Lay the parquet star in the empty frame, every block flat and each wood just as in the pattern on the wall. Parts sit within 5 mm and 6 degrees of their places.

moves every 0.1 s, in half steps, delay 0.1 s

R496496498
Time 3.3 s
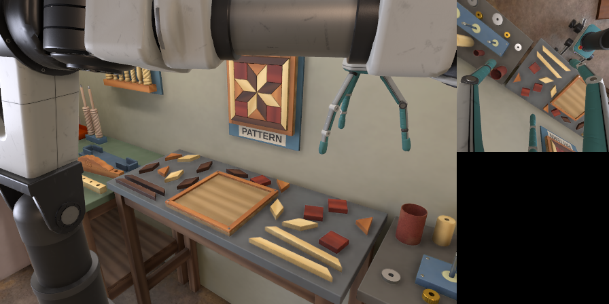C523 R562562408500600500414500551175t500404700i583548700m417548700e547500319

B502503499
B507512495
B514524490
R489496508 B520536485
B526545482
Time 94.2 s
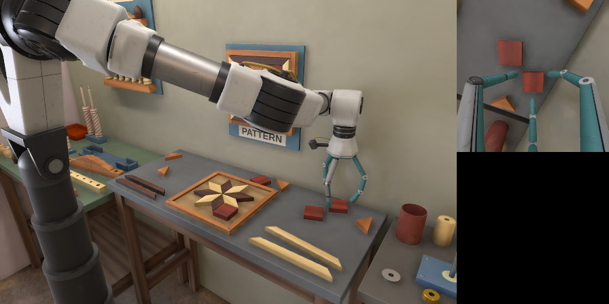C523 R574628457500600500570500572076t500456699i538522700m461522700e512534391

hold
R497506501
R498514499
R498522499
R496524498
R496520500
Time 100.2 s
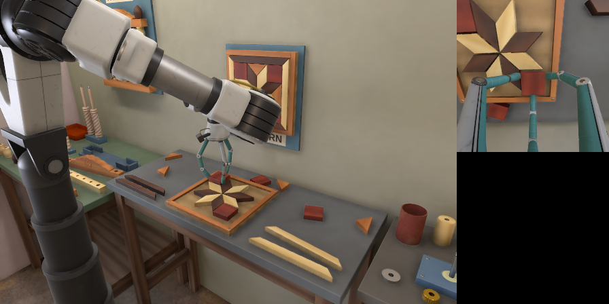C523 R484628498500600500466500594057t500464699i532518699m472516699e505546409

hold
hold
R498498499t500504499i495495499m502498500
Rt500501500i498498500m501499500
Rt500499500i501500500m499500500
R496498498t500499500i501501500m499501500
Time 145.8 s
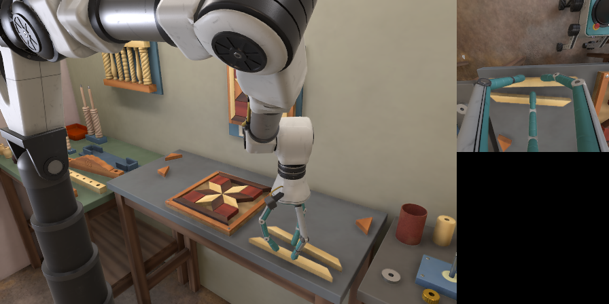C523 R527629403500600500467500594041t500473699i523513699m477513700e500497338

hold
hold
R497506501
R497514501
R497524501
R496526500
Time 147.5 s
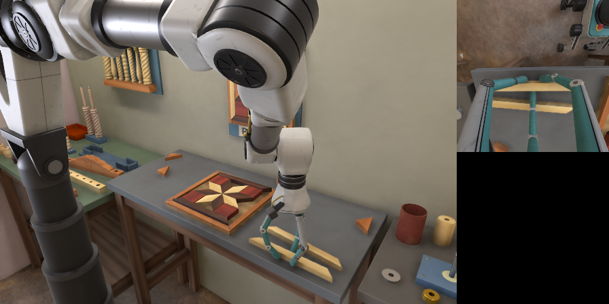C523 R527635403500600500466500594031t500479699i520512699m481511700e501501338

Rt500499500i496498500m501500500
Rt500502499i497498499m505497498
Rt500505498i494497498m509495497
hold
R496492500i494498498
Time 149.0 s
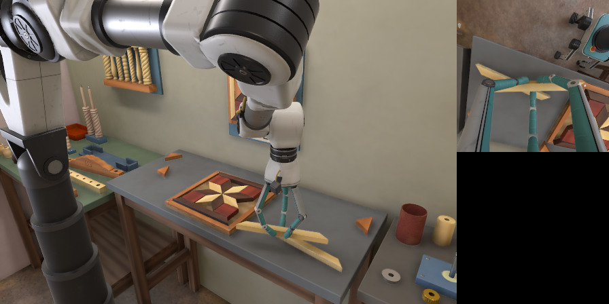C523 R523623414500600500433500574025t500482698i515508699m482511700e501500339

R472496576501446498500
R472496576501446498500i496498499
R470498575501446498500
R471496573500446500500
R471498573500446500500e511558542
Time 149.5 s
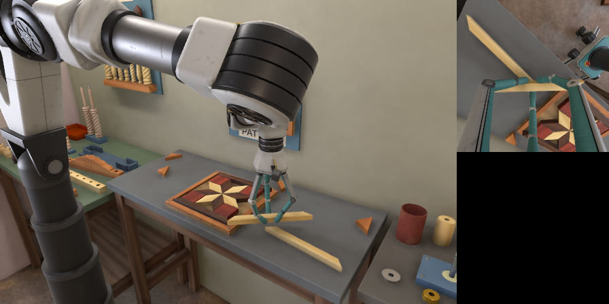C523 R518623428500600500411500545024t500482698i515507698m482510700e503513344

R473496574500446500500i496501499m508495498
R471498573500446500500
R470498575500446500500
R471498573500446500500
R471500573501446498500
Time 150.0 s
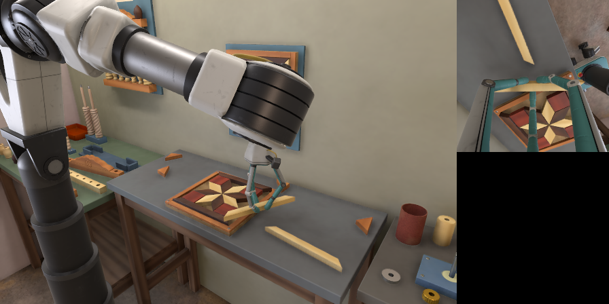C523 R513623442500600500401500511024t500482698i515507698m481510700e505525353

R474504568501446498500
R476510556501446498500
R483514543500448500500i495502499
R486512529500458500500
R491508516500468500500
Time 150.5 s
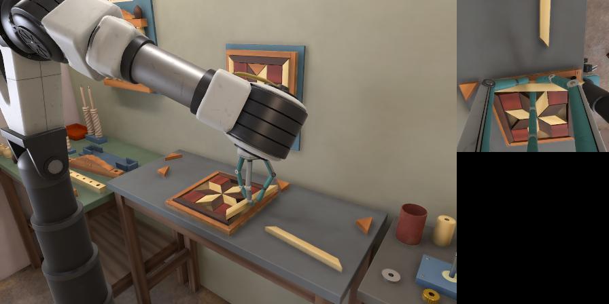C523 R510625454500600500403500475024t500483698i515508698m481511700e506534363

hold
R496500503i497499499m509495497
hold
hold
hold
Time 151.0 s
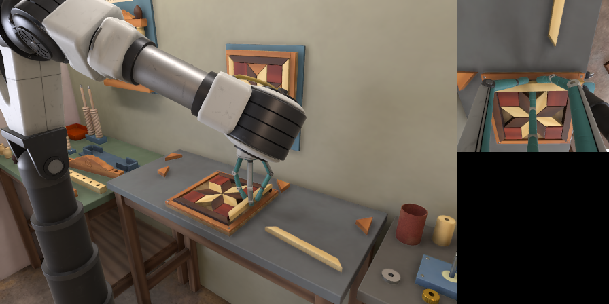C523 R509626455500600500406500465024t500483698i515507698m481511700e506536366

R498500499
R496506498
R496510498
R496510500i495501499
R495508502
R492504502
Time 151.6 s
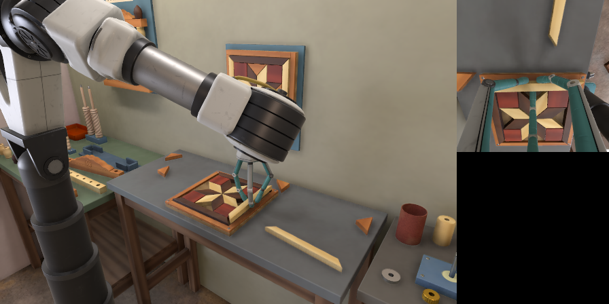C523 R509628455500600500406500465024t500483698i515507698m481511700e506536366

R492502502
R492500502
R495500502
R495502502
R497504501
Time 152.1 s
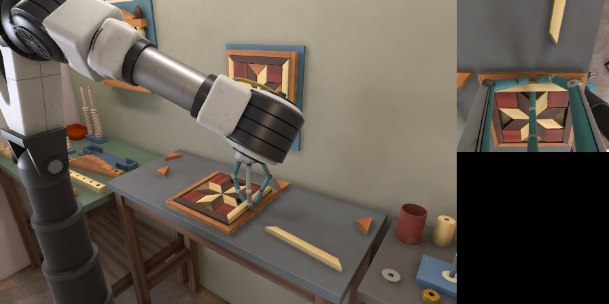C523 R508629456500600500406500465024t500483698i515507698m481511700e506537366

R497504501
hold
R498500499i495501499m508494498
hold
hold
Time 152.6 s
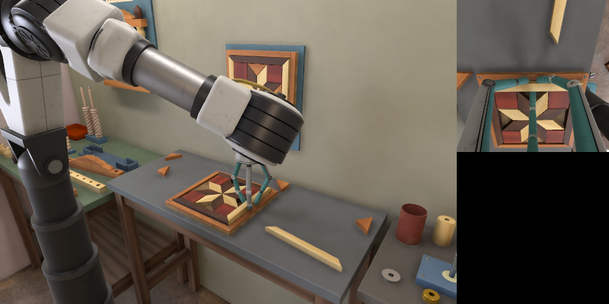C523 R508630456500600500406500465024t500483698i515507698m481510700e506538366

hold
R498500499i497501500m506496498
Rt500501500i499500500m502499499
R498500499t500499500i501500500m499500500
Rt500498500i501501500m499500500
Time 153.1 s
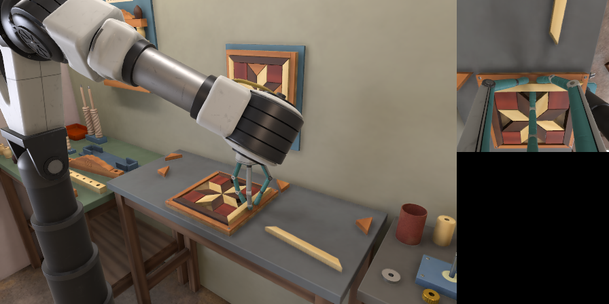C523 R508630456500600500406500465025t500483698i515508699m480511700e506538366

R498494499t500497500i502501500m499501500
R498486499t500497500i502502500m498501500
R501474494500496500500t500494500i506504500m496503499
R508464486500492500500i506504500
R518462467500486500500t500495501i505504501m499501500
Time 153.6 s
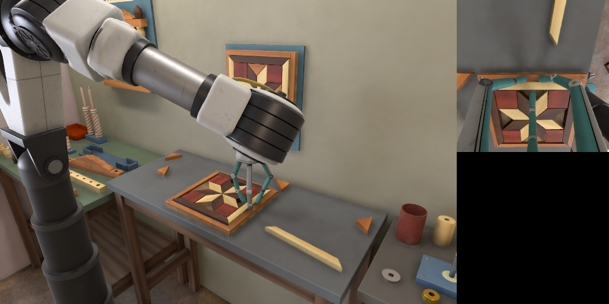C523 R509628455500600500407500464035t500477698i519511699m476513700e506537366

R532466447500484500500i503502501
R546476425500480500500m501500500
R557486408500480500500
R565492399500478500500
R568496393500478500500
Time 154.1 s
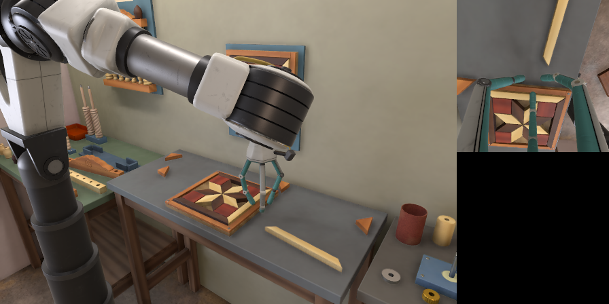C523 R517624443500600500411500453041t500473699i523513700m476514700e506527357

R568500392500478500500
R568502392500478500500
R567510395500478500500
R562516399501478498500
R552522414501478498500
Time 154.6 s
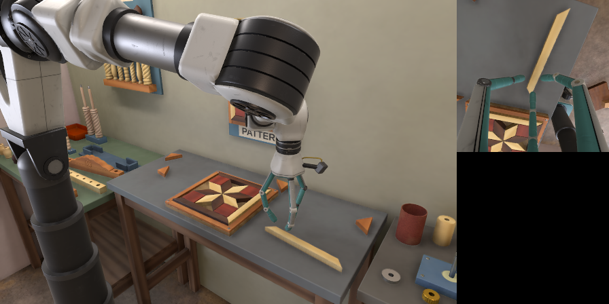C523 R530625423499600500419500441041t500473699i523513700m476514700e504512345

R539522433501480498500
R526516457500484500500
R513512475498488499500
R506506489498492499500
hold
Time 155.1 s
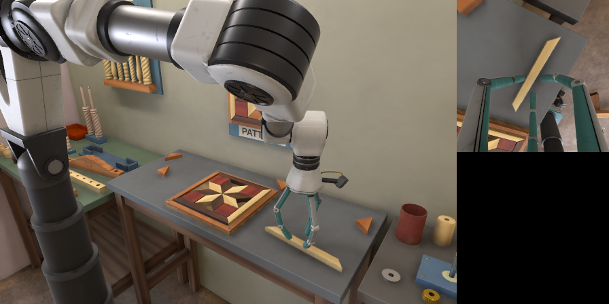C523 R537629412500600500427500432041t500473699i523513700m476514700e503507342

hold
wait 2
R496504500
R496514500
R496522500
R497524501
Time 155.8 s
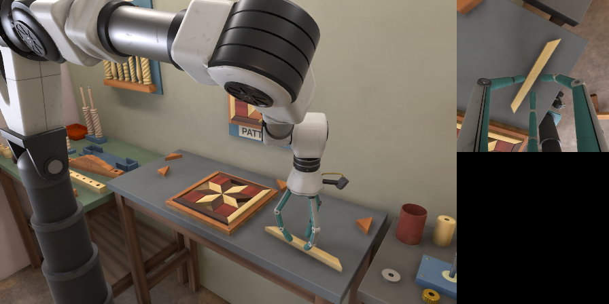C523 R537630412500600500428500431041t500473699i523513700m476514700e503507342

R497522501
R497516501
hold
hold
hold
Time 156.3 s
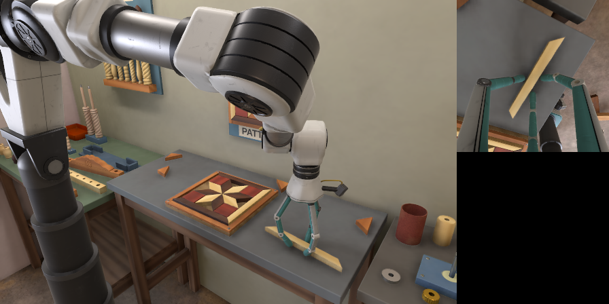C523 R537634412500600500428500431041t500473699i523513700m476514700e503510343

hold
Rt500502500i497499500m503498500
Rt500508500i495498500m505497500
Rt500505500
Rt500505500i496497500m505497500
Rt500501500i499499500m501499500
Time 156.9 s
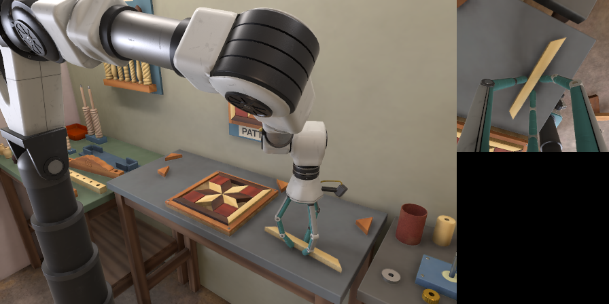C523 R537634412500600500428500431031t500478699i519512700m481511700e503510343

Rt500505499i495496498m506497498
Rt500506498i494496497m506496497
R496492498t500507498i493495498m506495498
R496484500500502500500t500507498i496496499m503496499
R490468506500508500500i498496500m502495500
R482452515500518500500m501495499
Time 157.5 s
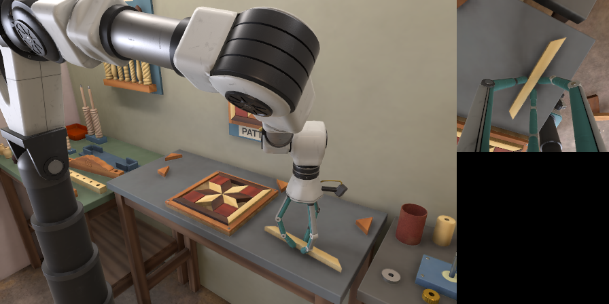C523 R537634412500600500428500431024t500480699i514510698m486510699e503510343

R467444535500530500500
R448442554500540500500i499495499
R427454579500546500500
R411468595500548500500
R401482606500548500500
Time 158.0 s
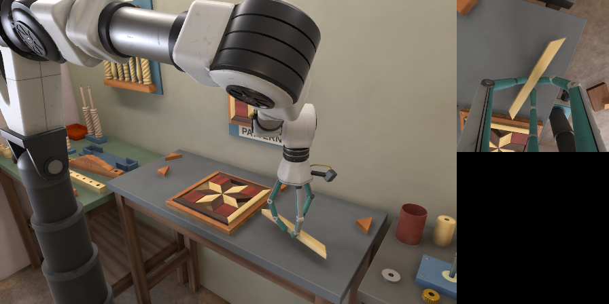C523 R531625419500600500416500446024t500480699i514510699m485510699e503508343

R397490610500548500500i500495499m500495499
R396494612500550500500e511584559
R394496611500550500500e510588569
R394498611500550500500
R393496612500550500500
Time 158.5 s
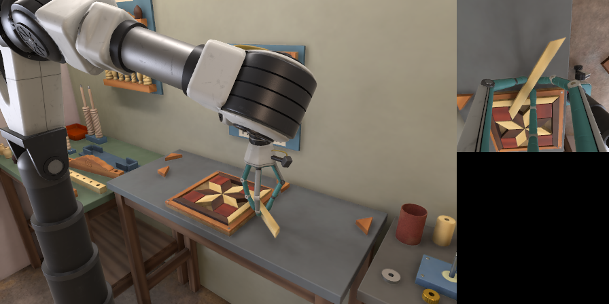C523 R512623440500600500403500476024t500479699i515510699m485510699e505523352

R393498612500550500500
R395496613500550500500
R393496612500550500500
R394496611500548500500
R394496611501548498500
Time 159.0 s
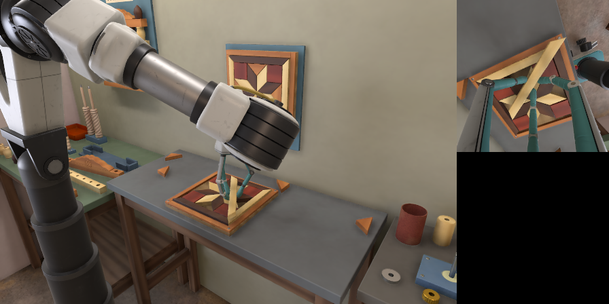C523 R492623461500600500400500509024t500479699i515510699m485510699e505543372

R394498611501548498500
R398502608501550498500
R403506602500550500500
R417510585500550500500
R435514565500548500500
